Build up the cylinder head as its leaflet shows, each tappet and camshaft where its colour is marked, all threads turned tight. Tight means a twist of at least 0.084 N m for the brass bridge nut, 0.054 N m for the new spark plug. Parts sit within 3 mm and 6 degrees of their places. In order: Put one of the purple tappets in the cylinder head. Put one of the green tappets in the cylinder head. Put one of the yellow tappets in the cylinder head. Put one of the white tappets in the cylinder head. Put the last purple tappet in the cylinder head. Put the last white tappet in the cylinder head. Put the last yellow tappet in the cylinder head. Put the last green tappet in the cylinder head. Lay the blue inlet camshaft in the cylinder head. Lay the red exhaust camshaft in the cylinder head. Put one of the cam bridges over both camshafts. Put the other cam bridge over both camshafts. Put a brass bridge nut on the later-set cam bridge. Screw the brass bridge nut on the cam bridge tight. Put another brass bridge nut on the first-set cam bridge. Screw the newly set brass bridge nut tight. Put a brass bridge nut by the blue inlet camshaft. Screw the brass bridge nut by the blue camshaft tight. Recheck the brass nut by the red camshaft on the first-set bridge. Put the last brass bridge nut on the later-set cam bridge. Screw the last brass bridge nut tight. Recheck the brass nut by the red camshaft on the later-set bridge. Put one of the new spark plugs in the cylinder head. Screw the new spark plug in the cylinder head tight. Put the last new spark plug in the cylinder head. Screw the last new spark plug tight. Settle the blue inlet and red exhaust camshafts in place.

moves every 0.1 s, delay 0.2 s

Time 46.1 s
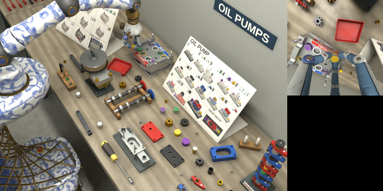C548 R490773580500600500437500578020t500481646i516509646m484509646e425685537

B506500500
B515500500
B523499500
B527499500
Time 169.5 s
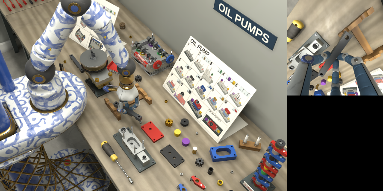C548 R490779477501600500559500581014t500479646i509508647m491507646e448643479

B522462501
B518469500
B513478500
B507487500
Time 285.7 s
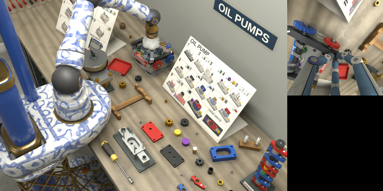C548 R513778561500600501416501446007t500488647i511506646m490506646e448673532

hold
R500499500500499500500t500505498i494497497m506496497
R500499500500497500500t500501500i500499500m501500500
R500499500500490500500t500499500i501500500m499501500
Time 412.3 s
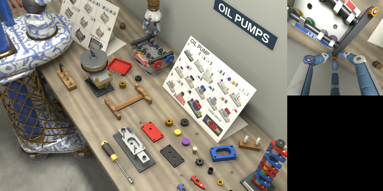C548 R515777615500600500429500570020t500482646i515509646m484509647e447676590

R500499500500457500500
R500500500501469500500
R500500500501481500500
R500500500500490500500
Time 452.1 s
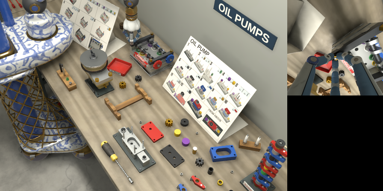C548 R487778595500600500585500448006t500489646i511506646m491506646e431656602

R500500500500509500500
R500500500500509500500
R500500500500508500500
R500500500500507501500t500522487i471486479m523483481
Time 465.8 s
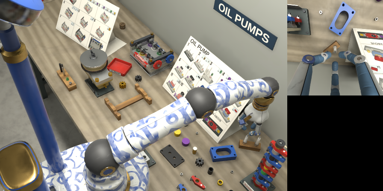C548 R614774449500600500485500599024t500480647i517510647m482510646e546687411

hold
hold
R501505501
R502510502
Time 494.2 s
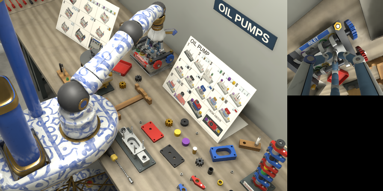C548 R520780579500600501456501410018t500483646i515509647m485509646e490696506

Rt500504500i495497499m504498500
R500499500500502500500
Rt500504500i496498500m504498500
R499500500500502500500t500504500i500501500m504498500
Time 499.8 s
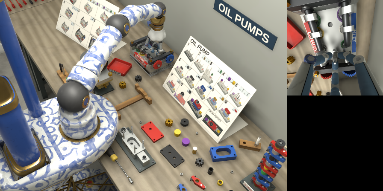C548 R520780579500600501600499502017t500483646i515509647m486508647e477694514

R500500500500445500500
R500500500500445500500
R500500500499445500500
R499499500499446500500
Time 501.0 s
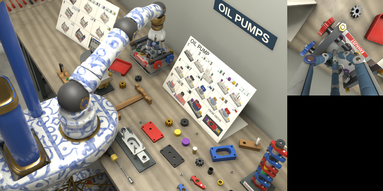C548 R520780579500600500417500556018t500483646i515509647m486508647e485694509

R500500500500446501500
R500500500500446500500
R500500499500446500500
R500500500501448500500
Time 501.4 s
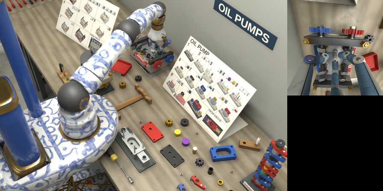C548 R520780579500600500403500475018t500483646i515509647m486508647e487695508

R500500500501457500500
R500499500500469500500
R499500500500481500500
R500500500500490500500
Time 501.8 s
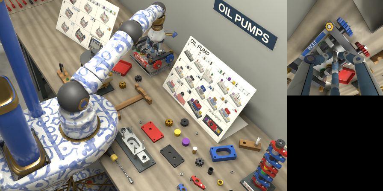C548 R520780579500600500443501418018t500483646i515509647m486508647e490695507

R500499499500496500500
hold
R500500500500500500500
hold
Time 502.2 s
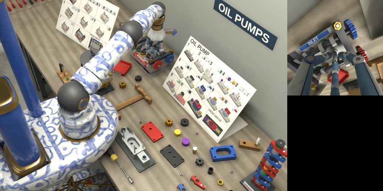C548 R520780579501600500455501411018t500483646i515509647m486508647e490696506

hold
Rt500502501i497498500m503498500
R500500500500501500500t500504501i495497500m505497500
Rt500505500
R500500500500501500500t500506500i495497500m505497500
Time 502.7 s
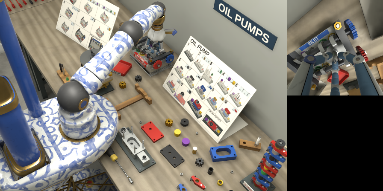C548 R520780579501600500455501411016t500484647i514508647m487508647e490696506

R500500499500502500500t500506499i499499499m505497499
R500500500500504500500t500503499i495497498m504498498
R500500500500513500500t500507495i489494493m510494493
R500500499500524500500t500511493i483491490m515491490
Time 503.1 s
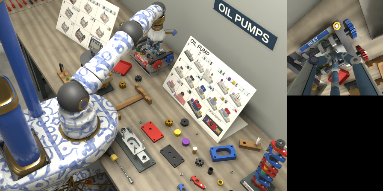C548 R520780579501600500452501412008t500488648i511507648m490506648e490696506

R500500500500539500500t500509495i486493492m512493492
R500499500500551500500t500510495
R500499500500555500500t500511494i485493491m514492491
R500499500500556500500t500512494i484492490m515491490
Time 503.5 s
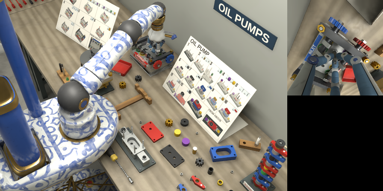C548 R520781579500600500418500443006t500488646i510505647m491505646e489695507

R500499500500557500500i483491490m516491490
R500499499500557500500
R500499499499556500500
R500499499499556500500
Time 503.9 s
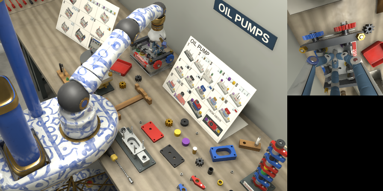C548 R520781579500600501403500526006t500489646i510505647m491505646e487695508

R500499499500557499500
R500499500500557499500
R500499500500556500500
R500499500500556500500
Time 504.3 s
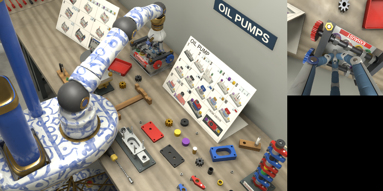C548 R520781579501600500458500591006t500489646i510505647m491505646e484694510

R500499500500556500500
R500499500500557500500
R500499500500557500500e491500505
R500499500500556500500
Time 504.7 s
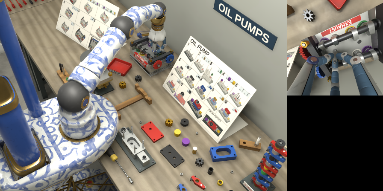C548 R520781579500600500541500591006t500488646i510505647m491505646e481694511

R499499500500556500500
R500499500500556500500
R500499500500557499500
R500499500500556499500
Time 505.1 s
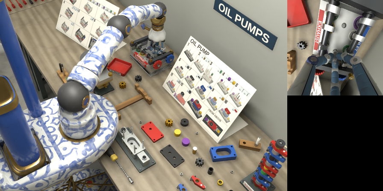C548 R520781579500600500596500527006t500488646i510505647m491505646e478694513

R500499500500556500500
R500499500500554500500
R500499501500542500500t500513493i483493490m516490489
R500499501500528500500
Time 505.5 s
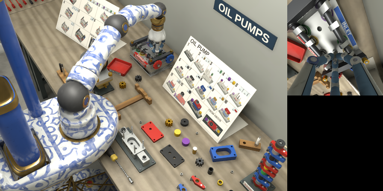C548 R520781579500600501583500445006t500488646i510505647m491505647e475694515

R500499500500514500500
R500499500500504500500
hold
Rt500511494i485492491m515491490
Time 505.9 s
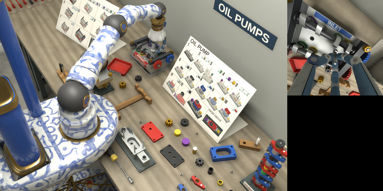C548 R520781579500600501558500419006t500489646i509506647m490505647e474695515

Rt500509496i488494493m512493493
R500499500500499500500t500503499i496498498m504497498
R500499500500497500500t500499500i501500500m499500500
R500499500500490500500t500499500i501501500m499501500
R500499500500481500500t500498500i501501500m499501500
R500500500500468500500t500498499i502501499m499501499
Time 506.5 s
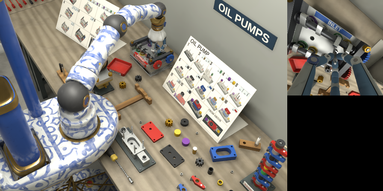C548 R520781579500600500560500420008t500488647i510507647m489506647e474695515

R500500500500458500500t500496499i503501499m497502499
R500500500500454500500t500497500i503501500
R500500499500454500500
R500500499500461500500i502501500
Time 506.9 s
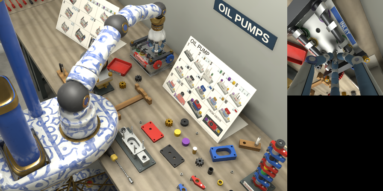C548 R520781579500600500589500455013t500485646i512508646m488507647e476695515

R500500500500470500500i501500500
R500500500500481501500
R500500500500490501500
R500500500500496500500
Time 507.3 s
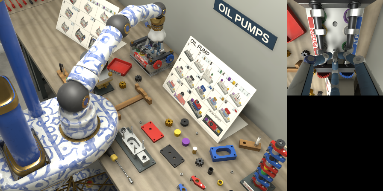C548 R520781579501600500599499513017t500483647i514509646m485508646e477694514

hold
hold
R500499500500501500500t500503500i498498500m502499500
Rt500505500i496497500m504498500
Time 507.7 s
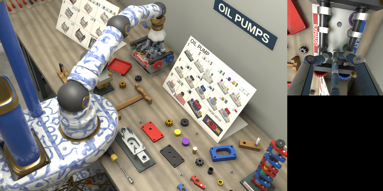C548 R520781579500600500598500522018t500483647i515509647m485508646e478694513

R500500499500501500500t500505500
R500500499500502500500t500505500i495498500m504498500
Rt500501500i495498500m504498500
R500499500500504500500i499500500m502499500
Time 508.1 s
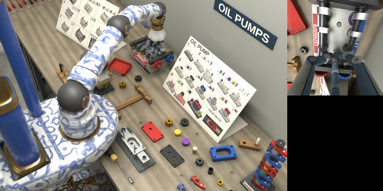C548 R520781579500600500598500521011t500487647i512507647m488507646e478694513

R500500500500513500500t500508496i490494494m509494495
R500500500500523500500t500517491i481489486m519489487
R500500500500534500500t500522487i474485480m525485480
R500499500500542500500
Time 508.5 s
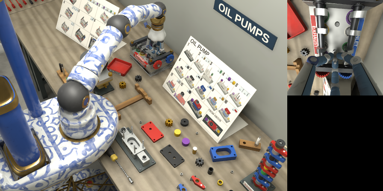C548 R520781579500600500599500511008t500488647i511506647m489506647e477694513

R500499500500544500500
R500499500500544499500i475487481
R500499500500543499500
R500499500500541500500
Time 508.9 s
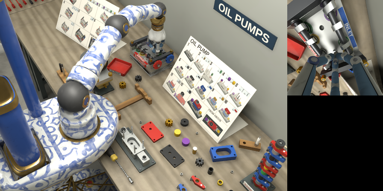C548 R520781579500600500588500453005t500490646i510505646m491506646e476695514

R501499500500536500500t500517490i477489484m520486485
R501499499500531500500t500513493i480493488m515487489
R501499499500527500500t500514492i479493487m515485488
R501499500500524500500t500517490i476492484m517483486
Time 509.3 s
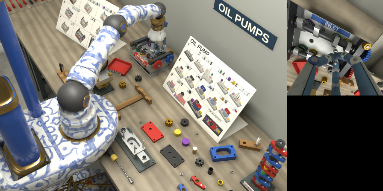C548 R520781579500600500545500411005t500490646i511503646m492508646e474695515

R501499500500521500500t500519489i473491482m519482484
R501499500500518500500t500520488i472491481m520481482
R501499499499516500500i471492480m519480482
R501499499499514499500m518479482
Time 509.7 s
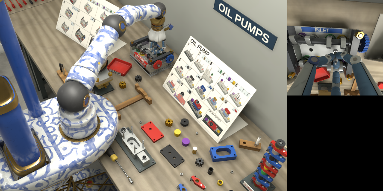C548 R520781579500600501509501400005t500490646i511503646m493508646e473695516

R501499499500513499500
R501499499500512500500i470494480m518478482
R501499499500509500500
R501499499500507500500t501519488i469495481m517477483
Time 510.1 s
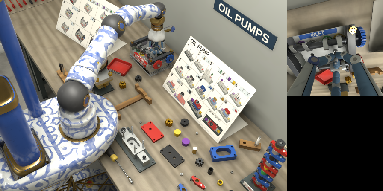C548 R520781579501600500487501401005t500490646i512502646m494508645e472696516

hold
Rt501519488i469497481m516476482
hold
Rt501519488i469498481m516475482
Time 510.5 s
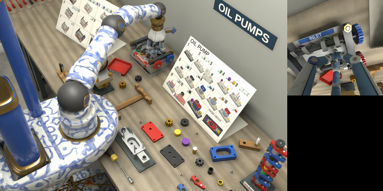C548 R520781579500600501476501403005t500490646i511501646m493509645e472696516

Rt501515492i476495486m515482486
Rt500505497i492499496m505493496
Rt500499500i501500500m499500500
Rt500499500i501501500m499500500
Rt500499500i501502500m498500500
Rt500498500i501502500m498500500
Rt500495500i504504500m495501500
Rt500494499i503505500m494500500
Rt500496500i502505501
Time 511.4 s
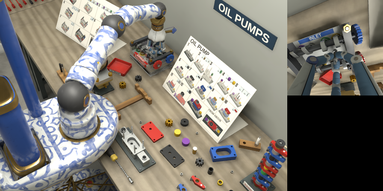C548 R520781579500600500476501403011t500487647i513503646m491510646e472696516

Ri501504501m497499501
hold
Rm499499500
Ri500501500
hold
Rm499500500
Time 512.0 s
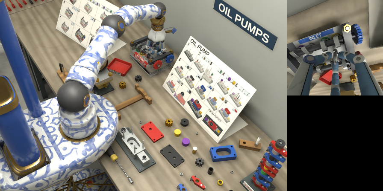C548 R520781579500600500476500403020t500482647i516509647m485509646e472696516

R500498500t500498500i501501500m498501500
R500491500
R500483499
R501473494500498500500i501501500
R504467488500493500500
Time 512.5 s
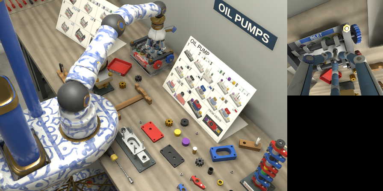C548 R520778579500600501476501403022t500480647i517509647m483510646e472695516

R508468475500480500500e494465488
R512474463500467500500
R513479458500458500500
R514484458499453500500
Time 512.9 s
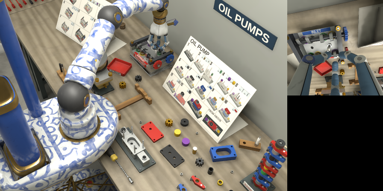C548 R523765571501600501498501400024t500480647i517510647m483510646e470683513

R514487459499451500500
R513488459499452500500
R513489458500458500500
R513490460500465500500
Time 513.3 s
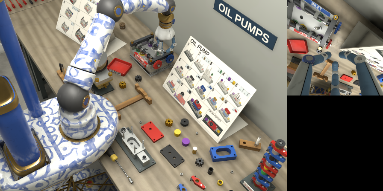C548 R529758553501600501564500423024t500480647i517510647m483510646e472667502

R511492467499477500500
R508495475499488501500
R505497485499495501500
R503498492
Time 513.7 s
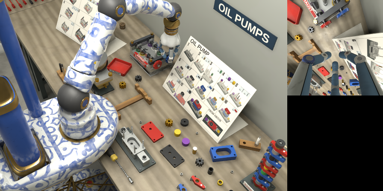C548 R534754536501600501591500459024t500480647i517510647m483510646e475657491

R501499497
R500500500500500500500
R500500500
hold
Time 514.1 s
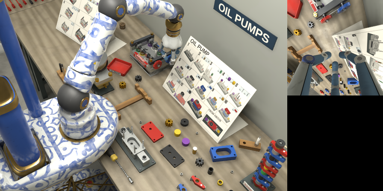C548 R535754533500600501592500462024t500480647i517510647m483510646e476656488

B499499500
B491496500
B479492500
B469488500
B468487500
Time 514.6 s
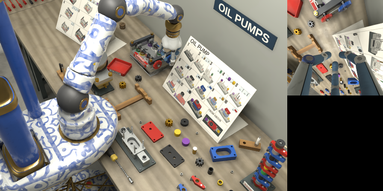C548 R534754531500600500592500462024t500480647i517510647m483510646e475656487

B477491500
B491495500
B500492500
B502481499
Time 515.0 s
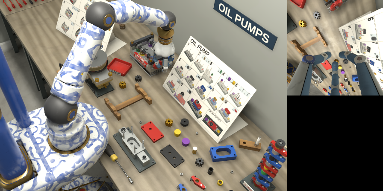C548 R526753520500600501592500462024t500480647i517510647m483510646e468656476

B500469499
B500459500
B500452500
B500448499
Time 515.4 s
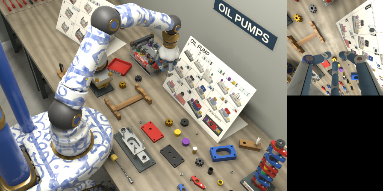C548 R532754512500600500592500461024t500480647i517510647m483510646e472656469

B500447499
B500448500
B500452500
B500459499
